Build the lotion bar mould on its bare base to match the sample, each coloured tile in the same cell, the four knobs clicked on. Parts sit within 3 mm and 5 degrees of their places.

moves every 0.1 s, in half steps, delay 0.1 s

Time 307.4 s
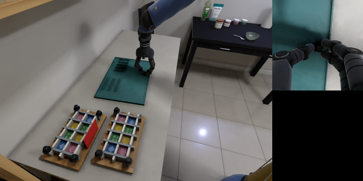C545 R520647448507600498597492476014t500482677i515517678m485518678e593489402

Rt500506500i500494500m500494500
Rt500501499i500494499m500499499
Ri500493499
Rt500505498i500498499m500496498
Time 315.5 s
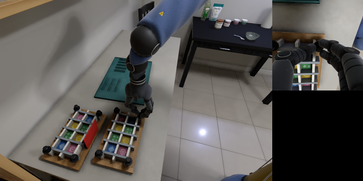C545 R508636354508600497597491476008t500484678i515512678m485517679e584481391

Rt500491499i500509500m500509499
Rt500493499i500508500m500506499
Rm500503499
hold
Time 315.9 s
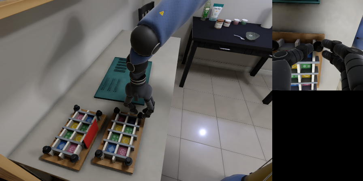C545 R509636355508600497597491476022t500477677i515520678m485523678e584481391

Rm500499500
hold
hold
R506476495
R511456486t500496500i500505500m500504500
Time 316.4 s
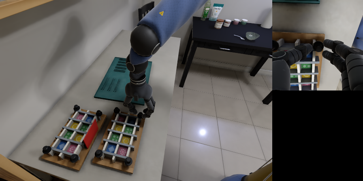C545 R509635354509600497597491476024t500476677i515522678m485523678e585480390

R521452465502500504500t500487500i500513500m500513500
R535458443503500505500t500483500i500517500m500517500
R541464427503500507500
R542468422503500507500
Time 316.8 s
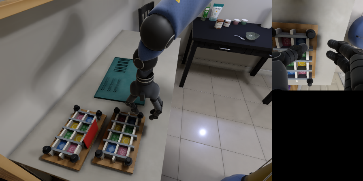C545 R515626343504600499597496476055t500460677i515537678m485538678e590475390

R536474436501500506500i500503500
R527482458500500504500
R515490480
hold
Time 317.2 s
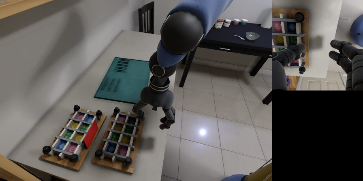C545 R520622333500600500597500476060t500458677i515540678m485540678e592473390

hold
hold
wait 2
R504496498
R503496496
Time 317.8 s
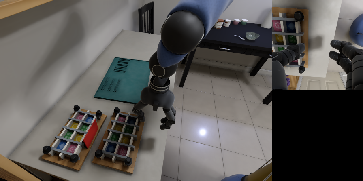C545 R520622333501600500597499476060t500458677i515540678m485540678e592473390

hold
hold
hold
hold
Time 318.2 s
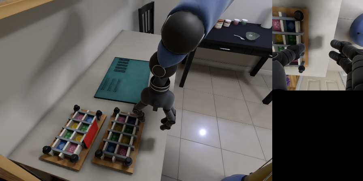C545 R520622332501600500597499476060t500458677i515540678m485540678e592473390

hold
hold
hold
hold
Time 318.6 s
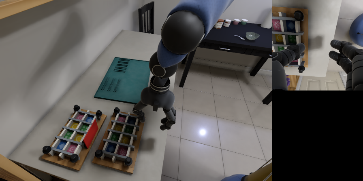C545 R520622332501600500597499476060t500458677i515540678m485540678e592473390

hold
hold
hold
hold
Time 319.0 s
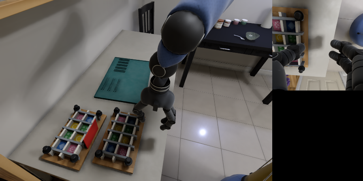C545 R520622332501600500597499476060t500458677i515540678m485540678e592473390

done
